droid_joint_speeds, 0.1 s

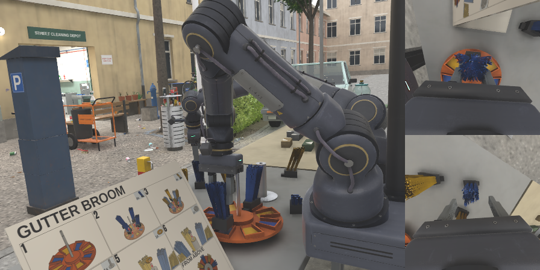R joints 3 65 25 50 -65 76 2, 681 -217 165, 15 -30 -94, 41 -85 34, 76. L joints 15 38 38 119 -58 59 152, 376 149 142, -2 11 -99, 100 -1 -2, 37. Torso joints 569. Base. Camera -47 905 473, 52 -84 -18, -85 -52 -6

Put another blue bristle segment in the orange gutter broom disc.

[0.00, 0.00, 0.00, 0.00, 0.00, 0.00, 0.00, 0.31, -0.03, 0.07, -0.06, 0.02, -0.08, -0.06, 0.08, 0.83, 0.000, 0.000, 0.000, 0.00]
